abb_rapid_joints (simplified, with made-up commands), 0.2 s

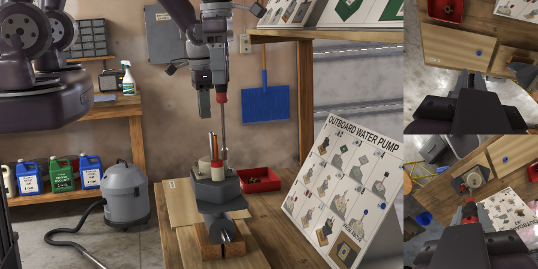R joints -10 12 26 95 -1 48 -150, 435 -127 417, -1 -1 -100, 33 94 -1, 32. L joints -1 10 63 72 0 34 1, 437 185 285, 1 0 -100, 0 -100 0, 19. Torso joints 997. Base. Camera 267 -1110 533, 12 97 -23, 99 -14 -7
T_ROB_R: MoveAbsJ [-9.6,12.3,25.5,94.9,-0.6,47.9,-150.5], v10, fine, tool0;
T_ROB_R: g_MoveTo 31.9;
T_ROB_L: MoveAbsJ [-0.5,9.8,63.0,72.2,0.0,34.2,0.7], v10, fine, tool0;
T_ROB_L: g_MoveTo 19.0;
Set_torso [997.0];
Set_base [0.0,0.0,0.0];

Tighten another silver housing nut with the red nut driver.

T_ROB_R: MoveAbsJ [-8.9,14.9,25.3,92.5,-0.7,47.8,-151.1], v80, fine, tool0;
T_ROB_R: g_MoveTo 0.2;
T_ROB_L: MoveAbsJ [-0.5,9.8,63.0,72.2,0.1,34.3,0.7], v10, fine, tool0;
Set_base [0.2,-0.1,0.0];
